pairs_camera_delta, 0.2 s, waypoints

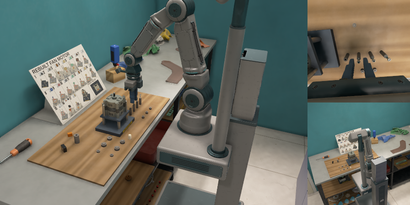R -103 -16 1546, -2 88 48, 38 -44 82, 22. Base. Camera 827, 2 -87 -49

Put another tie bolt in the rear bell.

position x=+0 y=+0 z=+0 grip=-22 | base forward=+0 left=+0 turn_left=+0.0
